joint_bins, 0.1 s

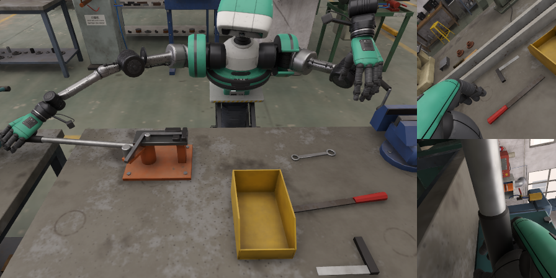R joints -54 122 -18 31 -108 -18 -127, 511 -881 51, 16 -69 -70, 96 -6 27, 21, tips 15 29 125, 21 65 125, 4 65 125, -12 65 122, -27 68 109. L joints 104 38 -34 86 56 -115 26, 567 264 327, 1 0 -100, -100 0 -1, 96, tips 15 12 123, 21 -106 124, 4 -106 125, -13 -107 122, -28 -104 102. Torso joints 162. Camera 1270 -167 707, -77 1 -64, 1 100 0

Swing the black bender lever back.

128 128 128 128 128 128 128 13 128 128 128 128 128 128 128 128 128 128 128 128 128 128 128 128 128 128 128 128 128 128 255 128 128 128 128 128 128 128 128 128 128 128 128 128 128 128 128
